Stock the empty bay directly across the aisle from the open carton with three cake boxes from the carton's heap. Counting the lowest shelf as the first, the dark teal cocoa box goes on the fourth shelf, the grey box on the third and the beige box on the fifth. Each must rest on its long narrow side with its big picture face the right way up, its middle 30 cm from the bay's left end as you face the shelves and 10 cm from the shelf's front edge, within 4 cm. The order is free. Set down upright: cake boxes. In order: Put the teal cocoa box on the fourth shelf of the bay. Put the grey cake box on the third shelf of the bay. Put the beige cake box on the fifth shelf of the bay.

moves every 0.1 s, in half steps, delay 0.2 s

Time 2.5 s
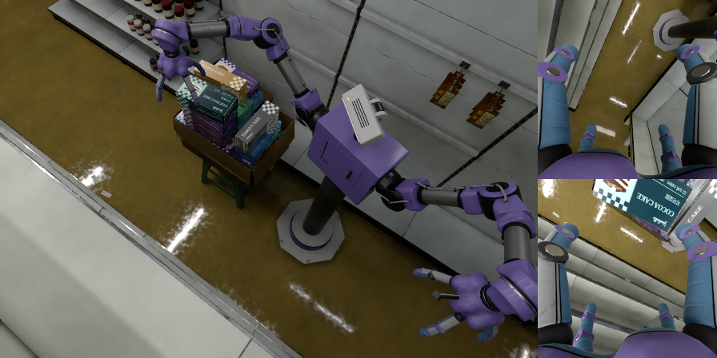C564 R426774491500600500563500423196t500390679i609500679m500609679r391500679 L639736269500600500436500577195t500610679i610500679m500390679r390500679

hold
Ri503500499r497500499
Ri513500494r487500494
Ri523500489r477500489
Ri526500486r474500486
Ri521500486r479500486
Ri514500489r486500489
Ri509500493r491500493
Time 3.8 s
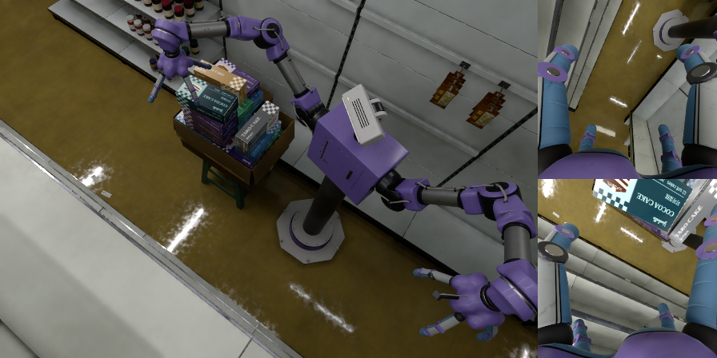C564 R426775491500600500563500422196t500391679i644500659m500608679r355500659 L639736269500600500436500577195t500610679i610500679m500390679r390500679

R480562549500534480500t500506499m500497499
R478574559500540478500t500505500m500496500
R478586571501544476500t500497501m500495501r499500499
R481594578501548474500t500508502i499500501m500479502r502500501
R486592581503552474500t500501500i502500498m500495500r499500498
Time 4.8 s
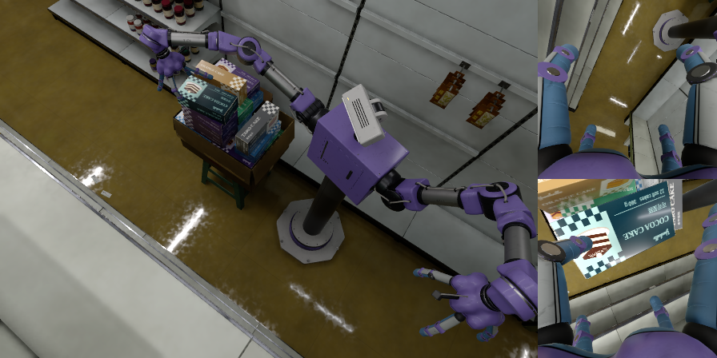C564 R420813525536592487487491401154t500411679i643500660m500584680r362500665 L639736269500600500436500577195t500610679i610500679m500390679r390500679

R510550551506532489500r494500495
R510544545504528491500i502500498
R511540539502522492500
R507526526501514494500
hold
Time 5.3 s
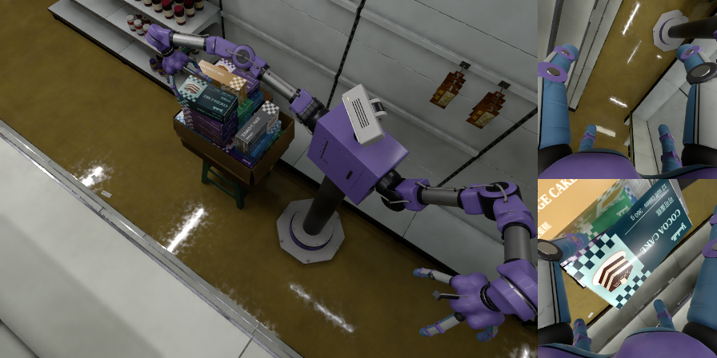C564 R423826539541589479456499410166t500407679i646500657m500593679r356500659 L639736269500600500436500577195t500610679i610500679m500390679r390500679

hold
hold
R502504500
R503520496498500498500
R507538493
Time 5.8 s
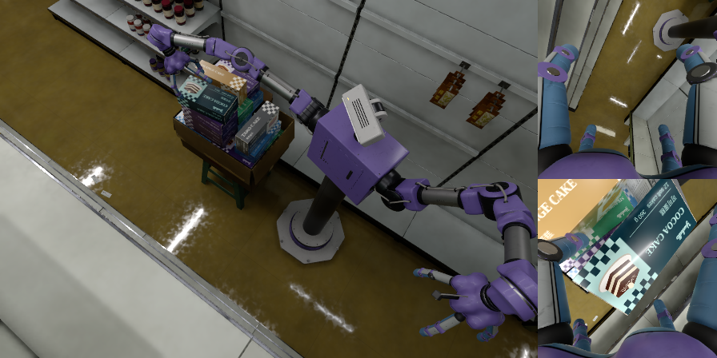C564 R423828541541588477452500412166t500407679i646500657m500593679r356500659 L639736269500600500436500577195t500610679i610500679m500390679r390500679

R510550492497500495500
R514550491497500493500
R514544492497500493500
R509534494
R506520499498500500500
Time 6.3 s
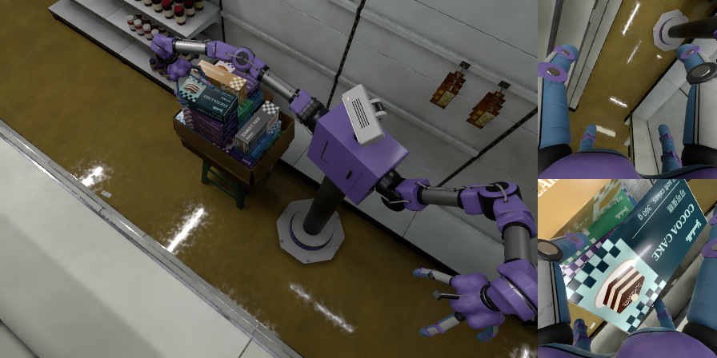C564 R426839539546586476452501412166t500407679i646500657m500593679r356500659 L639736269500600500436500577195t500610679i610500679m500390679r390500679

hold
hold
Rt500506500m500495500
Rt500512500m500489500
Rt500511500m500489500
Rt500507500m500489500
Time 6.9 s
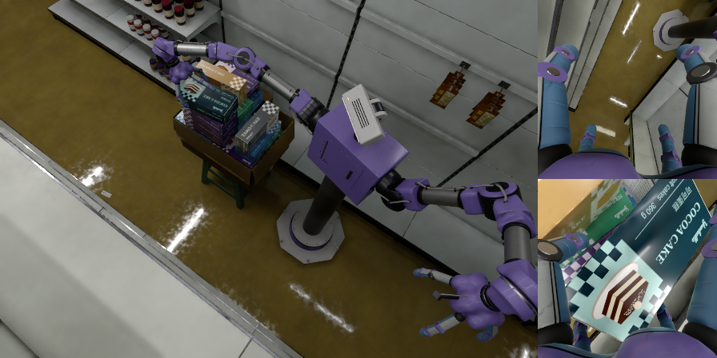C564 R427843539546585475452500412164t500409679i646500657m500592679r356500659 L639736269500600500436500577195t500610679i610500679m500390679r390500679

Rt500504500m500488500
Rt500504500m500488500
Rt500506500m500501500
R500500500t500500501i499500501m500493500r499500499
Rt500511500i494500505m500477498r502500502
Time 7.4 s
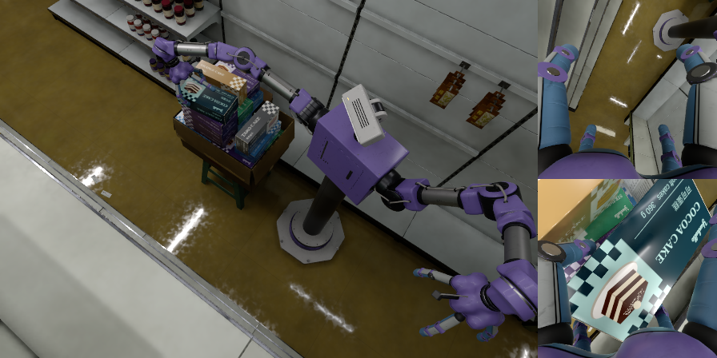C564 R427843539546585475452500412137t500421679i646500657m500577679r356500659 L639736269500600500436500577195t500610679i610500679m500390679r390500679

Rt500522498i493500506m500460493r506500505
Rt500527497i492500506m500458492r509500507
Rt500531495i492500506m500456490r509500507
R500498500t500531495i492500506r506500504
R500488500i492500505r503500502
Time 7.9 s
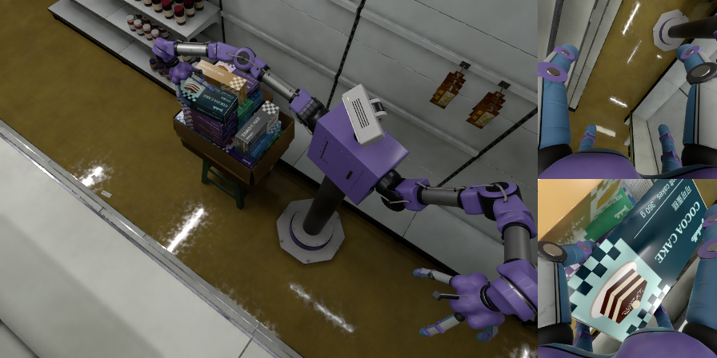C564 R427843539546585475452500412132t500422679i638500664m500573679r365500667 L639736269500600500436500577195t500610679i610500679m500390679r390500679

R500478500i492500505m501456490
R500470500i492500505
R500470500i492500505r498500498
R500480500i491500505
hold
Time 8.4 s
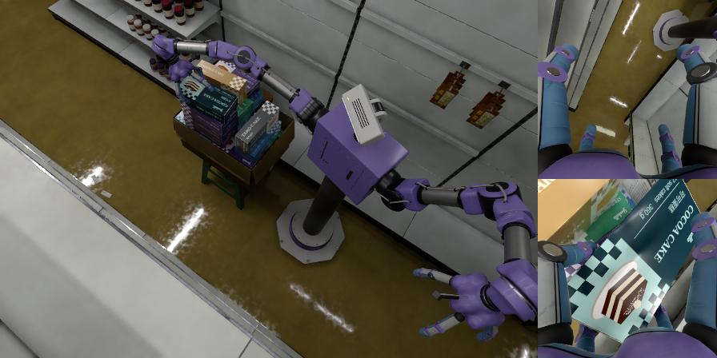C564 R427839539546585475452500412131t500423679i627500671m499574679r373500672 L639736269500600500436500577195t500610679i610500679m500390679r390500679

hold
R500498498i496500501m502456490
hold
hold
hold
R502498498498500498500
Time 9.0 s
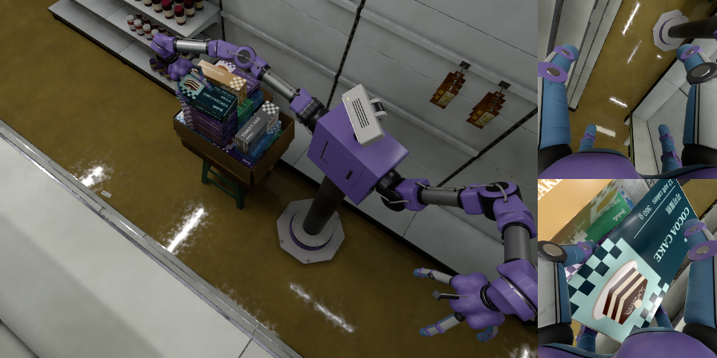C564 R427837539546585475452500412131t500423679i616500677m499574679r377500675 L639736269500600500436500577195t500610679i610500679m500390679r390500679

hold
hold
hold
hold
R496474489502494502500
R492446480504488509500
